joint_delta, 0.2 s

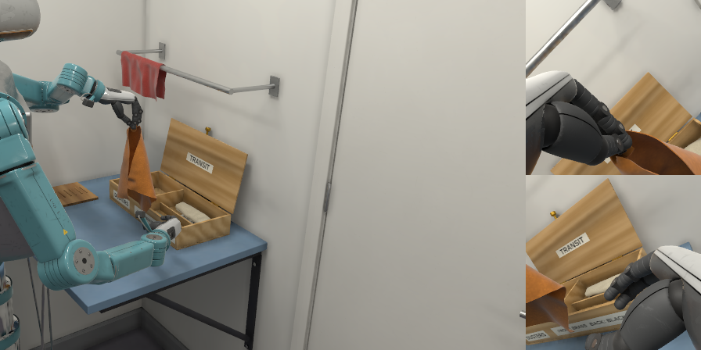R joints 20 23 -44 79 118 -24 -13, 451 3 944, -12 96 -24, 99 12 0, 42, tips 15 19 124, 21 75 126, 4 75 125. L joints 58 46 -53 144 22 -103 69, 442 183 1184, 38 2 -92, -92 -4 -38, 0, tips 12 -45 123, 21 -43 122, 5 -53 126. Torso joints 425. Base. Camera -52 -1382 1675, 49 80 -36, 87 -49 9

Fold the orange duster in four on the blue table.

R486479498504495515496500t500500500i500500500m499500501 Lt508466480i498516490m500515492 B500500500
